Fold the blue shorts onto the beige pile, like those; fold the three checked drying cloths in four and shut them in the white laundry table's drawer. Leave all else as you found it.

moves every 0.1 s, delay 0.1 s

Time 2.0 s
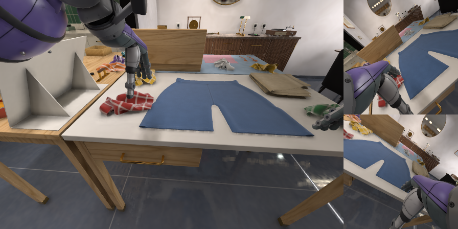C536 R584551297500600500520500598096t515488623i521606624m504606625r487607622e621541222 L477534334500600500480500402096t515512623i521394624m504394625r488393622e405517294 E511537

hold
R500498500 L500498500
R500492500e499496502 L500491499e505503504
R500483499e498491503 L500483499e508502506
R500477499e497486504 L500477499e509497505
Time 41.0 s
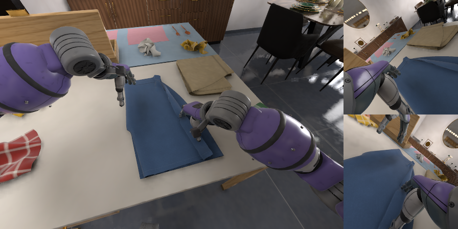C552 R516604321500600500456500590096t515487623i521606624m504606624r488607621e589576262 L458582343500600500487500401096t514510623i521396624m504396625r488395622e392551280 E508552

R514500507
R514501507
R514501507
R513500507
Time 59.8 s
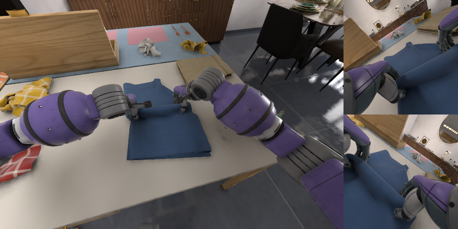C552 R506605345494600498462499592028t515525624i521569625m504568625r487570621e575573276 L462606334505600502523500403010t516461621i521437624m504435624r488435621e397564277 E508552

Rt500501500i500501500m500501500r500496500 Lt499503501m500500501r500502500
Rt500509498i500495499m500498500r500494500 Lt499506502i500499501m500499501r500499500
Rt501517496i499491498m500496499 Lt499508502i500497501r500497500
Rt502521494i499489497m500495499 Lt499509502m500498501r500497500
Rt503525490i499485495m500492497r500498500 Lt500502501i500499501m500499501r500502500
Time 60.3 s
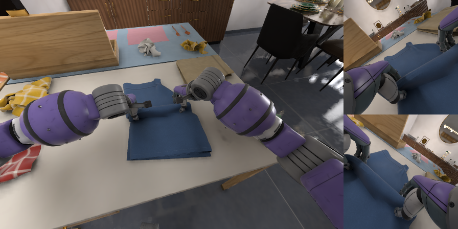C552 R506606345494600498462500592021t515531623i521566625m504567625r487565622e575573276 L462606334505600502523500403016t515467623i521436625m504435625r488435621e397564277 E508552

Rt502520492i500488496m500492498r500498500 Lt500495499i500502500m500501500r500505500
Rt501514494i500490497m500494498r500498500 Lt501490498i500505499m500502500
Rt501512496i500491498m500495499r500498500 Li500504499
Rt502517492i499488496m500493498r500497500 Lt501488496i500506498m500503499r500502500
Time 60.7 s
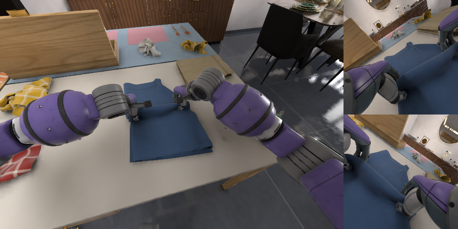C552 R506606345494600498462499592006t517541621i521561623m504563624r487563621e575573276 L462605334505600502523500403015t515466624i521437625m504435625r488438622e397564277 E508552

Rt502517493r500497500 Lt501484494i500509497m500505499r500502500
Rt502523489i499484494m501490497r500497500 Lt502476489i500515495m500507498
Rt503524488i500483494 Lt503472486i499517493m500508497r500502500
Rt503525487i500482494m501490497r500497500 Lt503472486i499518493m500508497r500502500
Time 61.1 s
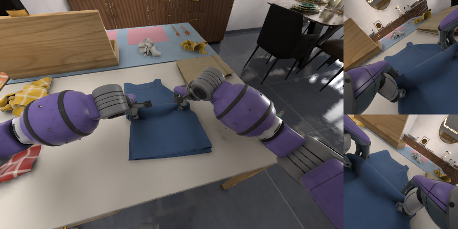C552 R506606345494600498461499592005t517542621i520561624m504562624r487560622e575573276 L462606334505600502523501403005t516459622i521439624m504439624r488439622e397564277 E508552

Lm500508497
Rt503526486i500482493m500490496r500497500 Lt504472485i500519493r500503500
Ri500481493m500489496 Lm501509497
Rt503527486r500497499 Lt504471485r500503500
Li497520492m500509496
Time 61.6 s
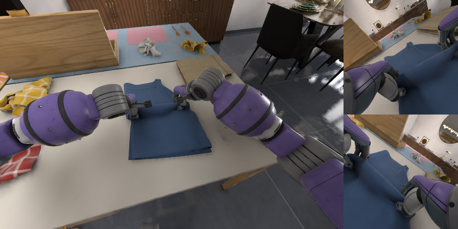C552 R506605345494600498461499592004t518541621i522560624m504560625r487559622e575573276 L462605334505600502523501403005t517459622i523440625m505439624r488441622e397564277 E508552

Rt502528485i497481492r500497499 Lt503470484i497520492m500510496r500503499
Rt502529485m500489495
Ri498480492 Li500521492
Lr500503500
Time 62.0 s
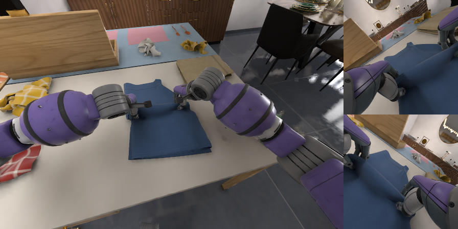C552 R506605345494600498461499592004t517542622i519560625m504560625r487557622e575573276 L462605334505600502523501403004t516459622i521439625m504440624r487442622e397564277 E508552

Rr501497500
hold
R501502500m501489495 Lm500510496
R501498500 L499498499t503469484i499521491
R501493500i498479491 L499492499
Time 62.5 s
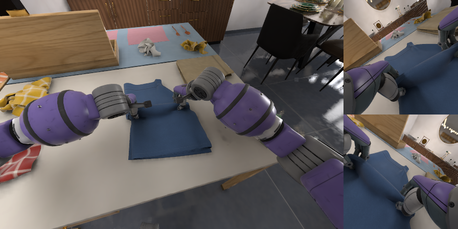C552 R506605345494600498461499592003t518541622i522560625m504560625r488557623e575573276 L462605334505600502523501403004t516459622i521440625m504440625r487442622e397564277 E508552

R500486500 L500485500
R500479500t502529484 L500479500i496521491m501511495r500502499e500491507
R500473500m500490496 L500474500t502468483r500502499e500488508
R500470500 L500471500
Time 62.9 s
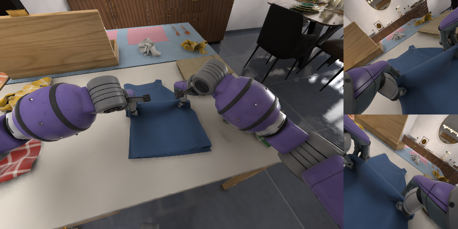C552 R506599345494600498461500592002t516541622i516560624m504558624r488555622e575571277 L462599334505600501523500403004t518459623i525440625m505440625r487444622e397562279 E508552

R499468501 L500469501
R500469500 L500468500
R500469500t503530484 L500469500
R500469500 L500470500
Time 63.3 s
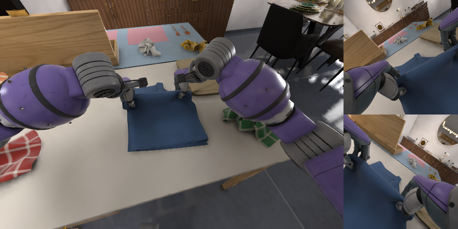C552 R506586345494600498462500592002t516541622i516559624m504557624r488555622e575566281 L462586334505600501523500403004t518459623i525440625m505440625r487444622e397558282 E508552

R500469500r500499499 L500469500
R500469500499501501500m501490496 L500468500
R500468500e499481510 L500468501500501501500e502481511
R501469500i504479492r500499500 L500469502499502501500e499473511
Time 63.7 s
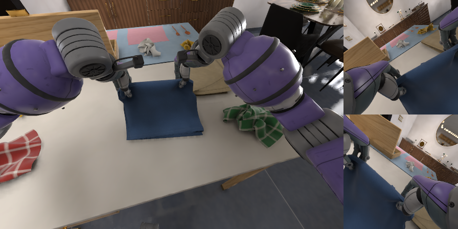C552 R506573345493600497462500593002t516542622i516560624m504557625r488555621e574560285 L462573334505600501523500403004t518459623i525440625m505440625r487444622e399554286 E508552

R501468501500502500500 L500469502499502501500e497468510
R500469500500502501500i502478491r500498500 L501469502500503501500e497467508
R500470500500503501500t501532483m500489495 L501469505500504501500e497467506
R502471500500504502500t501532483 L501471508500506502500e500470505
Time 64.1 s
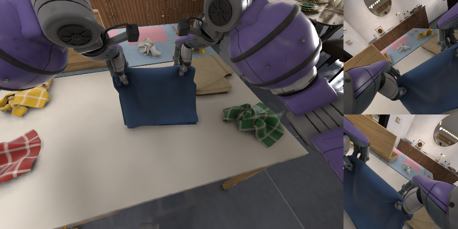C552 R506560345492600497464500593003t520541623i525558625m504558625r488555622e573552288 L463560335503600501519500402004t518459623i525440625m505440625r487444622e398541290 E508552

R503475501500507502500 L502474514500509503500e502478505
R504478501500510503500m501489495 L504478519501512504500
R504483501501511503500 L505483523502513505500
R504485500501511503500 L505486524502513505500
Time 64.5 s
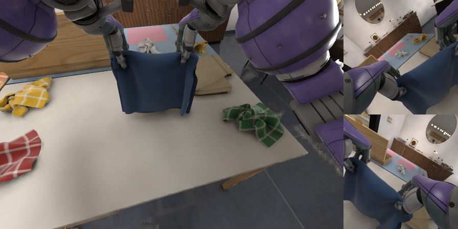C552 R508550345488599498475499597002t520540623i525558625m503557625r488554622e572547291 L463550341499600501506501400004t519459623i525440625m505440625r487445622e399532292 E508552

R504488500501512503500r500498500 L506487525503513505500i495522491
R504489500501512503500 L506489525503513505500
R504492501502512502500 L506492526504513505500
R504494501502512502500 L507495527504513505500r500501500
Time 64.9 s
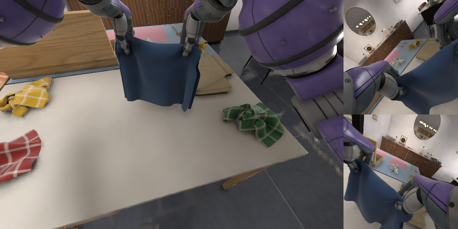C552 R509546346484599502492496600002t519540623i525558625m503557625r487553622e572545291 L466545352492599505487504401004t518458623i522439626m505440625r487445621e403530296 E508552

R503497501502511503500 L508497527504513505500
R503498501502511503500 L510499528504512505500i498524490
R503500502502511502500 L511500528504512505500
R502500504501511502500 L511500528504511504500
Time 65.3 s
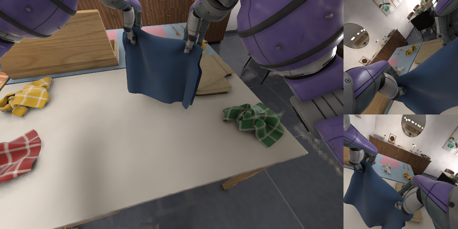C552 R510544346481598508508493599003t519540623i525558625m503557625r487553622e571545291 L469545364486598512469507405003t518457623i518438626m505441625r487445622e408529299 E508552

R501500506501510502500 L510500527505511504500m500510496
R501500507502510502500 L511500527505510504500
R501500508502510502500 L512500527505510504500
R500500509502509502500 L513500528504510503500r500501500
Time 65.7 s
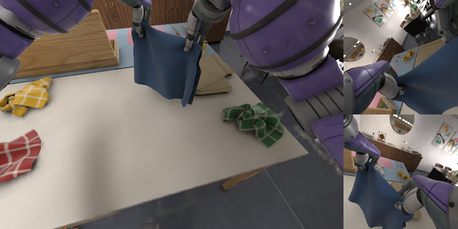C552 R511544349480597513523492597003t519541623i525559625m503557625r487553622e569545292 L474544375483596520454510412002t518457623i516438626m504441625r487445622e414529303 E508552

R500499510502509501500e498494502 L513500527504509503500
R499499511503509501500e500491502 L513500526505509503500
R499499512502508501500e498491503 L514500526505508503500
R499500512502508502500e496492503 L514500526505508503500
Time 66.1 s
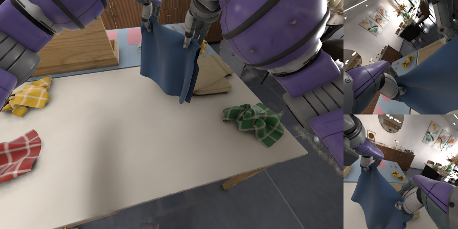C552 R510545355480596519537489592003t519541623i525559625m503557625r487553622e567542293 L480544388482594529440513421002t518457622i516438626m504441625r487446622e424528307 E508552

R499499513502508502500e496491503 L515500526505508502500
R498499513502507501500e495489503 L515500526505507502500
R497499514502507501500e496488503 L516501526504507502500
R497499514502507501500e496485503 L516500526504507502500
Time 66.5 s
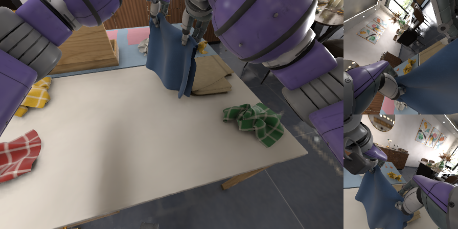C552 R510545360481595523546488588002t519541623i525559625m503557625r487553622e566540294 L486545398482592535432515428002t518457622i516438626m504441625r487446622e432527309 E508552

R497500515502506501500e496485503 L516500525505506502500
R497499514502506501500e493489503 L516499524505506502500m501511495
R497499513502505501500 L515500522504505502500
R497499511501504500500i494478490 L513499519503504501500
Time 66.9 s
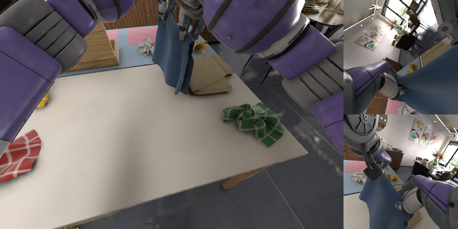C552 R509545366482595527554487583002t519541623i525559626m503557625r487553622e563534296 L493545408483590541425516435002t518457622i516438626m504441626r487446622e445524311 E508552

R497499508501503500500 L509499514503502501500
R498499505501502500500t501532482m501488494 L505500509
Rt499533482i489480492 L502500505502500500500
hold
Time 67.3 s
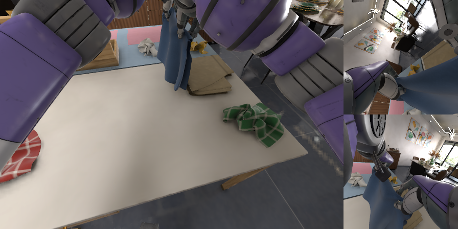C552 R508545370483594529558486580002t522541623i531558625m503557625r487553622e559533297 L496545413484588544423516438002t518457622i516438626m504441626r487446622e458520311 E508552

Ri489479491
Ri491477490r500499499
Ri494474489
Rr500499500
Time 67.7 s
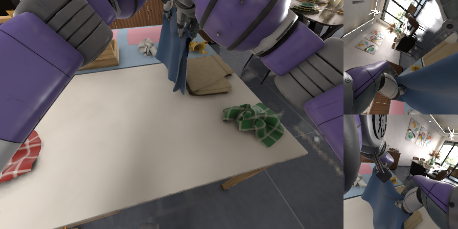C552 R508545370483594529558486580000t521545622i515562626m503554624r488552622e559533297 L496544413484588545423517439002t518457622i516438626m504441626r487446622e459519311 E508552

Ri503473489
R499499499t497530483
hold
hold
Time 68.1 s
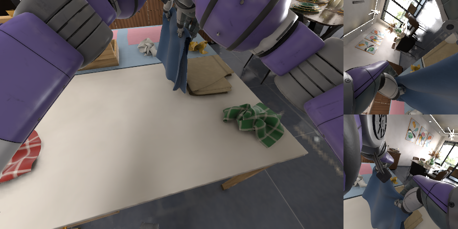C552 R508545370483594529558485580000t523545622i519562627m503554624r488551622e559533297 L496545413484588545423517439002t518457622i516438626m504441626r487446622e459519311 E508552

Rm501491496
hold
Rr500499500
hold
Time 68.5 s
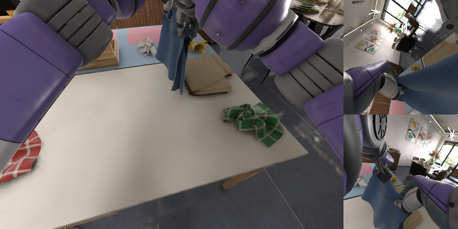C552 R508544370483594529558485580000t523545622i518562627m503554624r488551622e559533297 L496545413484588545423517439002t518457622i516438626m504441626r487446622e459519311 E508552

hold
Ri501472488
hold
hold
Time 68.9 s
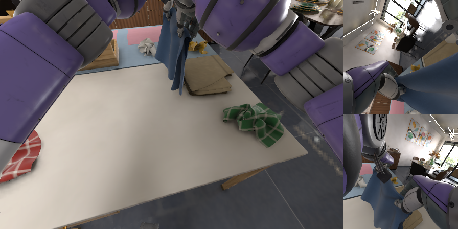C552 R508544370483594529558485580000t524545622i520562627m503554624r488550622e559533297 L496545413484588545423517439002t518457622i516438626m504441626r487446622e459519311 E508552

Rm501490495
hold
hold
Rm502490495
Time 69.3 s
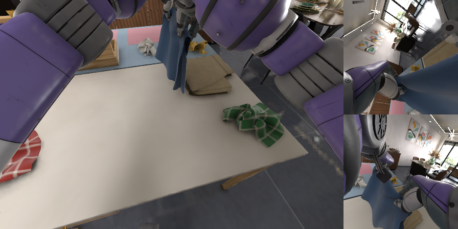C552 R508544370483594529558486580000t524545622i522562627m503554625r488550622e559533297 L496545413484588545423517439002t518457622i516438626m504441626r487446622e459519311 E508552

hold
hold
hold
hold
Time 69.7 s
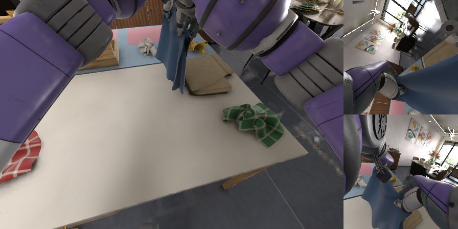C552 R508544370483594529558486580000t525545622i522562627m504554625r488550622e559533297 L496545413484588545423517439002t518457622i516438626m504441626r487446622e459519311 E508552

hold
hold
hold
hold
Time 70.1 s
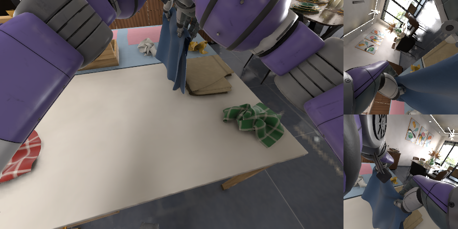C552 R508544370483594529558486580000t525545622i522562627m504554625r488550622e559533297 L496545413484588545423517439002t518457622i516438626m504441626r487446622e459519311 E508552

hold
hold
hold
hold
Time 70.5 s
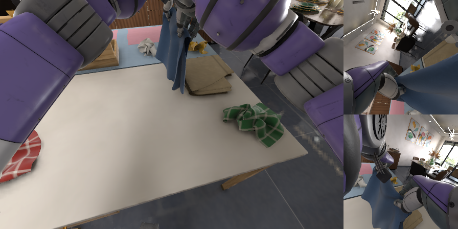C552 R508544370483594529558486580000t525545622i522562627m504554625r488550622e559533297 L496545413484588545423517439002t518457622i516438626m504441626r487446622e459519311 E508552

hold
hold
hold
hold
hold
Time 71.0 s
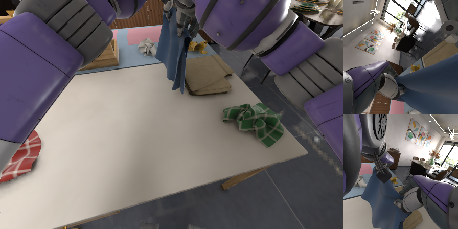C552 R508544370483594529558486580000t525545622i522562627m504554625r488550622e559533297 L496545413484588545423517439002t518457622i516438626m504441626r487446622e459519311 E508552

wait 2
B501498500
B503494500
B506489500
B508484500
B510480500
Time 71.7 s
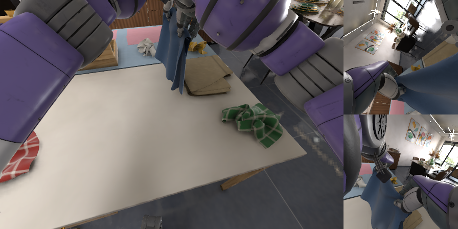C552 R508544370483594529558485580000t525545622i522562627m504554625r488550622e559533297 L496544413484588545423517439002t518457622i516438626m504441626r487446622e459520311 E508552

B512477500
B514474500
B515471500
B517467500
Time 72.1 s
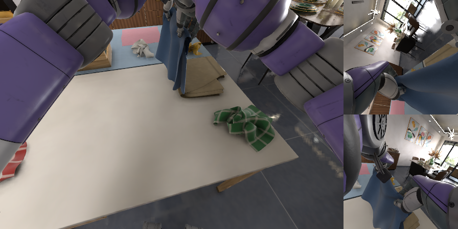C552 R508544370483594529558485580000t525545622i522562627m504554625r488550622e561533297 L496544413484588545423517439002t518457622i516438626m504441626r487446622e461520311 E508552

B518465500
B519463500
B520461500
B520461500
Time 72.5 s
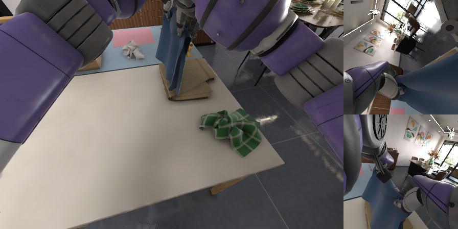C552 R508544370483594529558485580000t525545622i522562627m504554625r488550622e559533297 L496544413484588545423517439002t518457622i516438626m504441626r487446622e459520311 E508552

B520461500
B520460500
B520460500
B520461500
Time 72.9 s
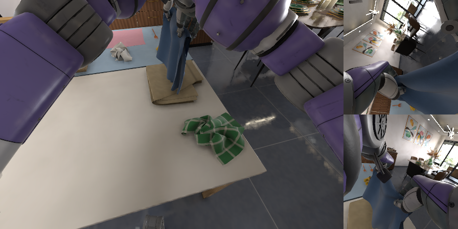C552 R508544370483594529558486580000t525545622i522562627m504554625r488550622e559533297 L496545413484588545423517439002t518457622i516438626m504441626r487446622e459519311 E508552

B520463499
B519464499
B517466500
B516468500
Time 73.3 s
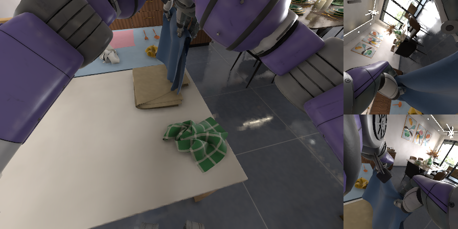C552 R508545370483594529558486580000t525545622i522562627m504554625r488550622e559533296 L496545413484588545423517439002t518457622i516438626m504441626r487446622e459519310 E508552

B515471500
B513475500
B512478500
B510482500
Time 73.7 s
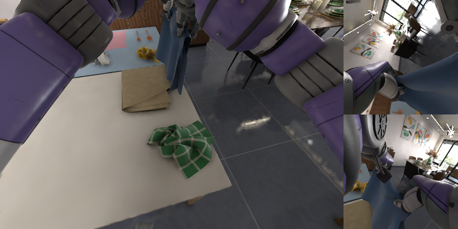C552 R508545370483594529558486580000t525545622i522562627m504554625r488550622e559533296 L496545413484588545423517439002t518457622i516438626m504441626r487446622e459519311 E508552

B507486500
B505490500
B502495500
hold
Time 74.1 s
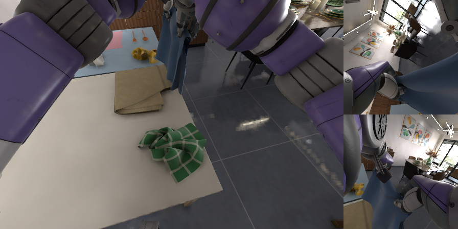C552 R508545370483594529558486580000t525545622i522562627m504554625r488550622e559533296 L496545413484588545423517439002t518457622i516438626m504441626r487446622e459519311 E508552

hold
hold
hold
hold
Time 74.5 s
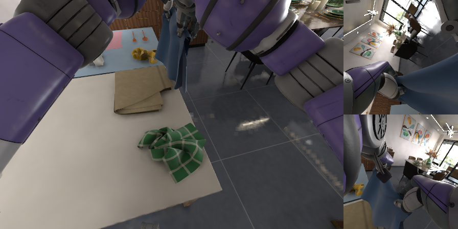C552 R508544370483594529558486580000t525545622i522562627m504554625r488550622e559533297 L496544413484588545423517439002t518457622i516438626m504441626r487446622e459519311 E508552

R500500500500500500500 L500500500500500500500
E497493
E490477
E484460
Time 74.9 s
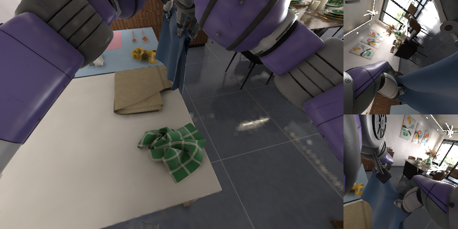C551 R508545370483594529558486580000t525545622i522562627m504554625r488550622e559533297 L496545413484588545423517439002t518457622i516438626m504441626r487446622e459519310 E508552

E483457
hold
hold
hold
